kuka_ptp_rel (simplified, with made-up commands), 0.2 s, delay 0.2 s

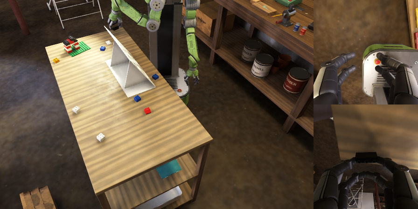R joints 102 -53 53 127 110 141 69, -31 -417 850, -31 -22 -93, 60 -80 0, 41, tips 18 -26 146, 18 30 147, -18 5 140, -18 -5 140. L joints 3 -22 4 80 160 73 -113, 249 206 442, 0 0 -100, 0 -100 0, 49, tips 18 33 146, 18 -33 146, -18 -33 146, -18 33 146. Torso joints 610. Base. Camera 1816 -148 1865, -68 2 -73, 5 100 -2

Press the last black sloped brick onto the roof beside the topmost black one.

R: PTP_REL {A1 -5.03, A2 3.46, A3 9.69, A4 -12.46, A5 -0.58, A6 4.08, A7 -8.79}
R: GRIP(25.7)
L: PTP_REL {A1 0.08, A2 0.06, A3 -0.03, A4 -0.09, A5 0.05, A6 -0.08, A7 -0.06}
L: GRIP(49.8)
